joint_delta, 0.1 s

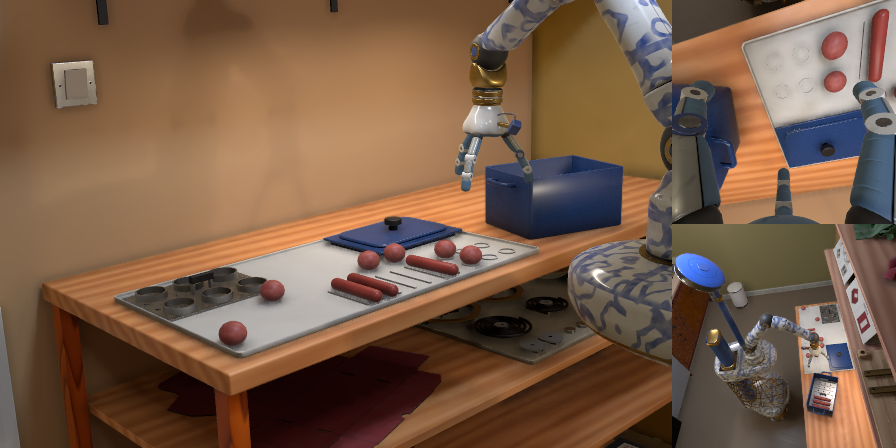R joints 8 29 -5 94 5 55 -60, 544 -94 149, 3 1 -100, 71 71 3, 142, tips 0 -88 144, 76 44 144, -76 43 143. Torso joints 580. Base. Camera -552 1283 505, 72 -64 -25, -67 -74 -4

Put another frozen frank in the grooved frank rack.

R442490517536465473516500t500500500i500500500m500500500 B500500500
